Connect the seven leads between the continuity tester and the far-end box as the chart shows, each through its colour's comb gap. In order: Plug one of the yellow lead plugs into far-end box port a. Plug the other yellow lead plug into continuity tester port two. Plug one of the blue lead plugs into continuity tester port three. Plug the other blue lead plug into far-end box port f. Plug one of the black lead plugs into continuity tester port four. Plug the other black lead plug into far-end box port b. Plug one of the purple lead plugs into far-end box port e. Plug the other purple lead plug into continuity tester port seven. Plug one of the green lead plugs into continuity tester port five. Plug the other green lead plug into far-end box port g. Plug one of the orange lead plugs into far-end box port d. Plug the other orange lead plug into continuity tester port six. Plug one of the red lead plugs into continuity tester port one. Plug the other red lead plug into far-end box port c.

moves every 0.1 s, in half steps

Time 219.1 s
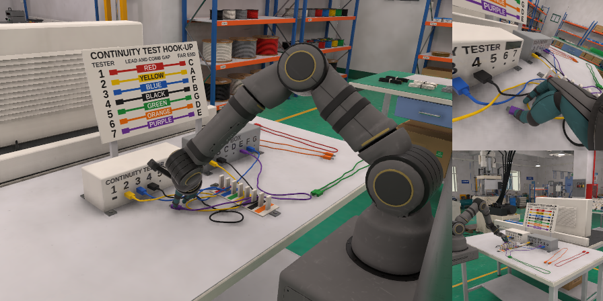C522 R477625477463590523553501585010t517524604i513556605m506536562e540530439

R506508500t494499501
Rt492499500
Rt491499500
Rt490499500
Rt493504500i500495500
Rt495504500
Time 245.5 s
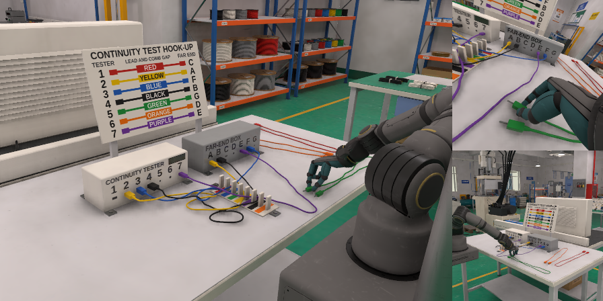C522 R568624508463590477447500585001t514529604i513547605m505537555e629538440

R486420499500498500500t500513496i502488496m500501498
R457426501499492501500t500510497i501490497
R426444502499486501500t502512497i500489496
R388466505499480501500t502510497i501489496
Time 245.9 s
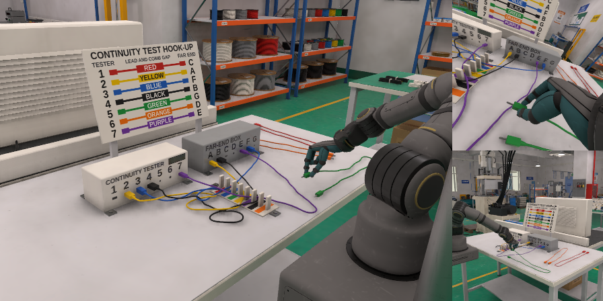C522 R565614508464590477445500584002t512528604i514548606m505537553e625531438

R364484505499476501500
R347494505499472501500
R341500501499472501500
R345502487499476501500t502513496i502487495
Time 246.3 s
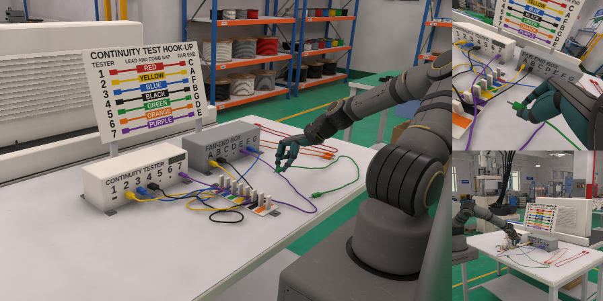C522 R542611509467590470433500575002t513528605i513548606m505538553e615531449

R353504469499480501500t503516495i503485494
R369504443t503518493i503483492
R383506423500492503500t503520492i504481491
R401510412t503522491i502479489
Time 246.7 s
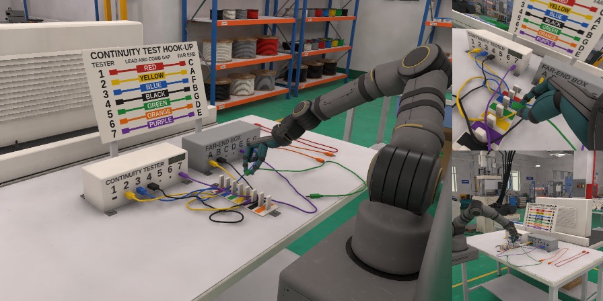C522 R520611502469589467427501568001t513529604i517547606m505538553e604531456

R413520411t503515494i499485493
R432538426500502500500t503513495i502488495
R446552441500506500500t502510497i502490497
R451548447500518500500
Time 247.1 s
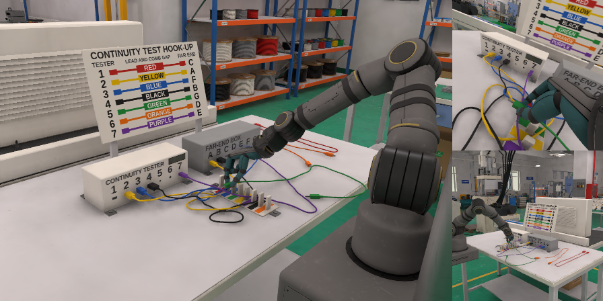C522 R508616489469589467427500568002t515529604i513548605m505538553e597529457

R447532445500534500500i502489496
R437510443499554499500t501511496i502488495
R430496447499570499500t501514495i502486494
R424488458499580499500t501516494i503484493
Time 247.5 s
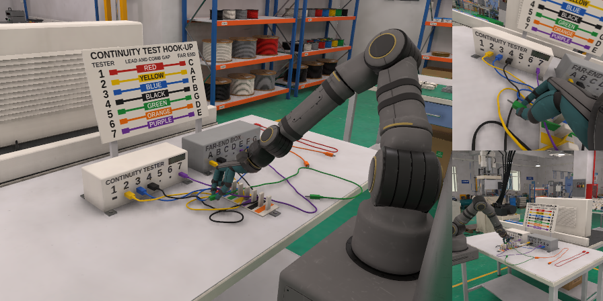C522 R498620481462589473445501583002t515529604i514548605m505538553e584523454

R422484468501586499500t501518493i503482492
R420478475501588499500t501520492i502480491
R422478477500590500500t503522491i500477489e384494433
R420480475499590499500i503478489e403518462
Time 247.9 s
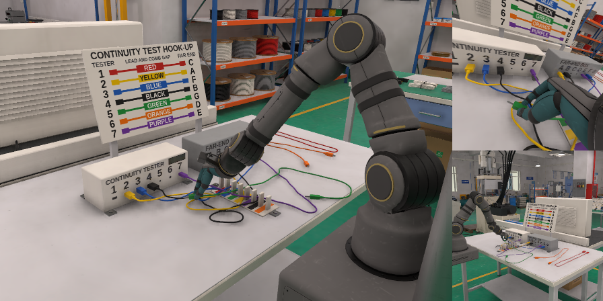C522 R486617478454589493488501599001t513529604i513548605m505538553e561517441

R423484473496588498500
R426488476496584498500
R434492482494580500500
R453502508497568500500
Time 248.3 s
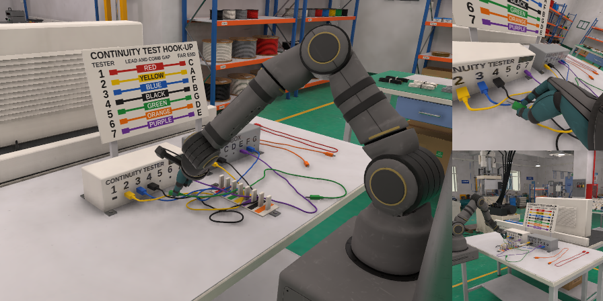C522 R474615475455589513533503594001t513529604i514547605m505538553e548523439

R476512536497556500500
R494518562499546499500t504523490
R504520575500538500500
R507518570500532500500
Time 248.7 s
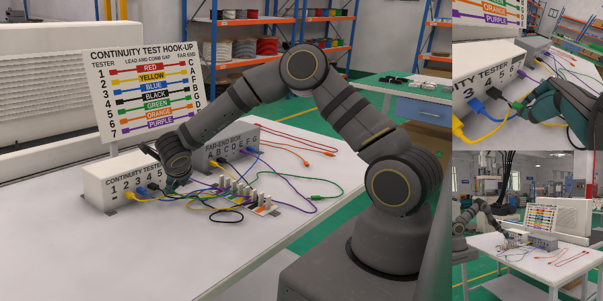C522 R471617482461589523559504581001t514529604i514547605m505538553e541532442

R507516558501524501500
R506510536t504519492i503482491
R505504520501508501500t503513495i501488495
Rt502510497i501490497
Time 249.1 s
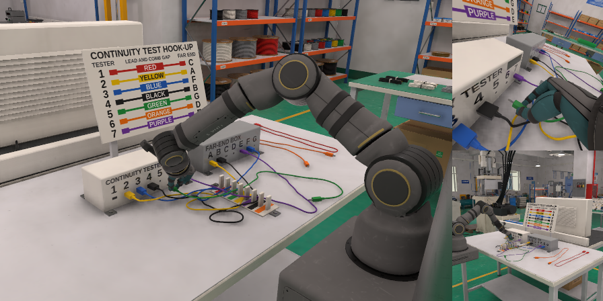C522 R472619489463589528567504574001t516529604i513548605m505538553e539536444

hold
Rt500510497i502489496
hold
hold
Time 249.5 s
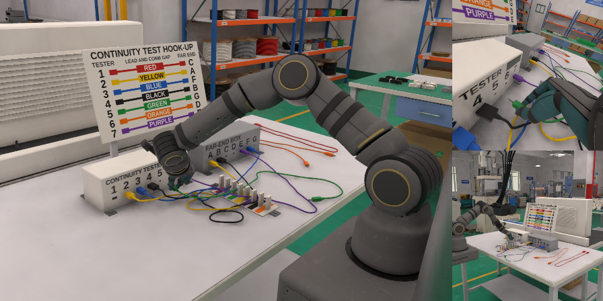C522 R472619490463589528567504574002t516529604i513548606m505538553e539536444

hold
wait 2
R492498510502494496500
R484496518502488493500
R478498523503482492500t499510497
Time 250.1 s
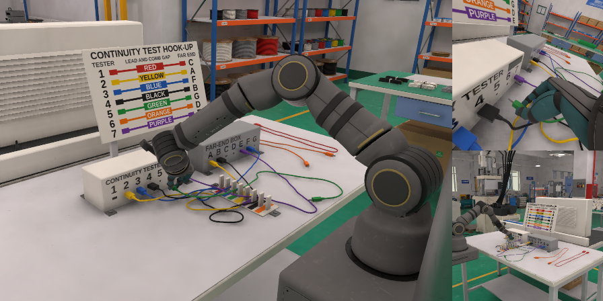C522 R471619490464589528566503575002t516529604i513548605m505538553e538537444

R476498522503482492500
R484498515
R490498509
hold
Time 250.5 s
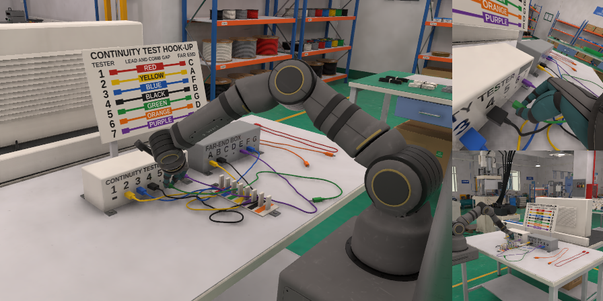C522 R468619493465590526560500580002t515528605i513548605m505538553e537539445

hold
hold
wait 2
R500498500500504500500
R497498503499508501500
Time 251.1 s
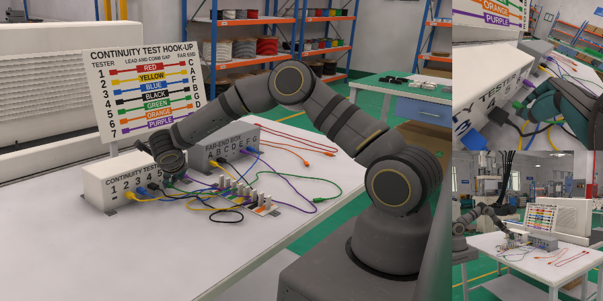C522 R468619493465590526560500580002t515528605i513548605m505538553e537539445

R494498505
R491500508500506503500
R492500510
R492500510
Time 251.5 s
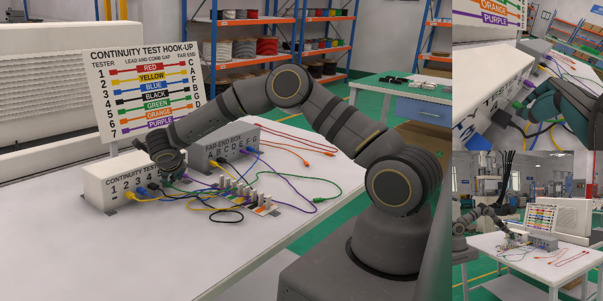C522 R467619494466590527563500578002t515528605i513548605m505538553e536541445

hold
Rt499511496
R498498504500500500500
Rt500513496i502487495
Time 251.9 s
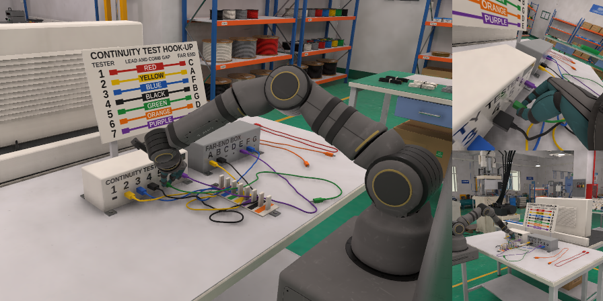C522 R466619495466590528563500578002t514529604i513548605m505538553e536541445

Rt501515495i503484494
Rt501517494i503482493
R497500503t503523490i505476488
R493500504500500500500t503525488i503472484
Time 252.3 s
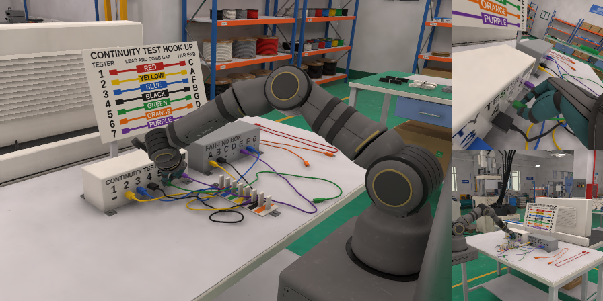C522 R467619495466590528563500578001t514530604i517549606m505538553e536542445

R488500505500502500500t503525488
R487500507
R485500508500502500500i505473486
R484502506500502500500
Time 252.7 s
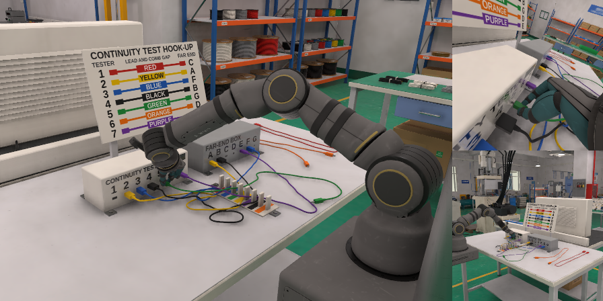C522 R465619496466590528564500577000t513530604i514548606m505538553e534543445

R484500506
R483502508500502500500
R481502509
R480502510
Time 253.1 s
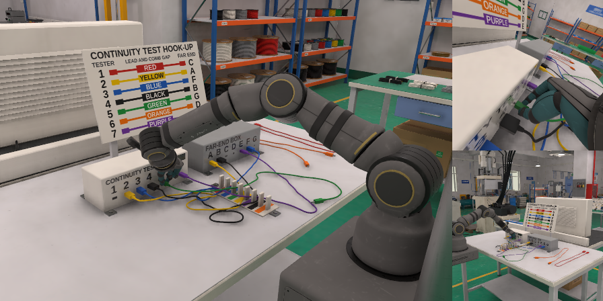C522 R464619496467590528565500576000t512531604i513549606m505538553e533546444

R481502512
R482504513t507524489i506472485
R485502511
hold
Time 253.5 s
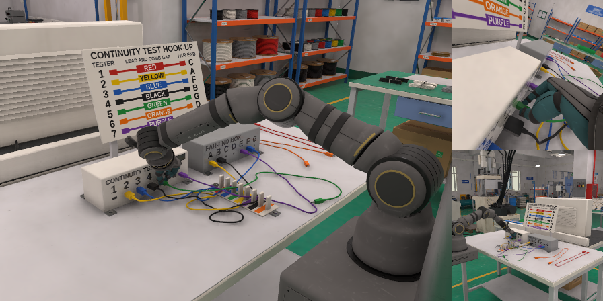C522 R463619497468590529566500576000t510531603i513549606m505538553e532548444

Rt506524488
hold
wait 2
R497502503t505518493i504477490
R507502499500496503500t502506498i501492497
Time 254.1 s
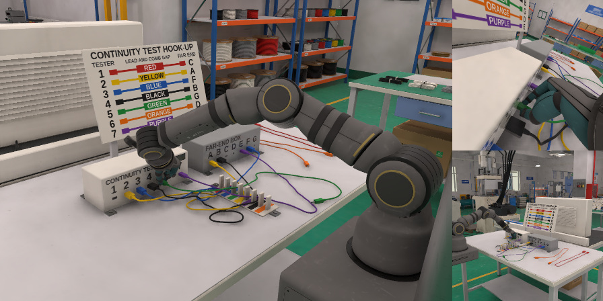C522 R462619498468590529566500575000t508531603i513550606m505538553e532548444

R516502494500494503500t500499500i500501500
R520500490t500499500i500501500
R520496490500494500500t500499500i500502500
R515490492t499499500i499502500
